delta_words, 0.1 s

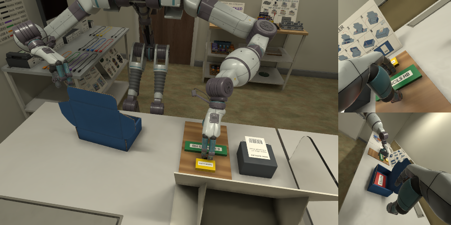R -443 484 816, 15 96 -25, 81 -26 -52, 44, tips 22 14 153, 22 102 155, 9 54 93. L 176 652 624, 0 100 -1, 15 1 99, 69, tips 21 -13 153, 30 -102 155, 6 -103 155. Base. Camera 681, 2 61 79, 100 -3 0

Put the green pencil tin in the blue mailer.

R near 2 tipaway 0 close 1t500500500i500500500m500500501 L right 1 down 10 tipaway 0 close 8t501494500i500505500m500505500 B500500500
